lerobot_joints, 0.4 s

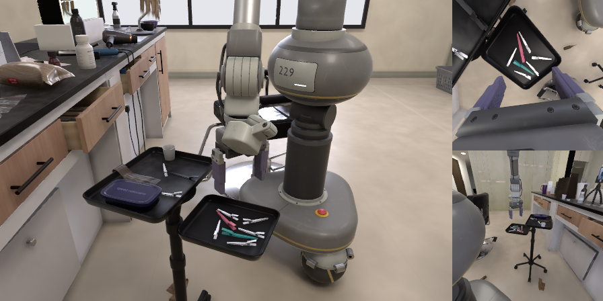R joints -4 73 15 81 -30 29 -40, 558 134 628, 0 0 -100, -96 27 0, 93. Torso joints 71. Camera 1016 514 993, -66 -61 -44, -68 74 0
{"j1.pos": -4.3, "j2.pos": 73.1, "j3.pos": 14.8, "j4.pos": 81.0, "j5.pos": -29.7, "j6.pos": 29.5, "j7.pos": -39.5, "grip.pos": 99, "t1.pos": 70.8}

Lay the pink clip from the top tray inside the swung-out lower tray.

{"j1.pos": -4.4, "j2.pos": 72.1, "j3.pos": 15.2, "j4.pos": 81.7, "j5.pos": -29.4, "j6.pos": 30.2, "j7.pos": -39.5, "grip.pos": 100, "t1.pos": 70.7}
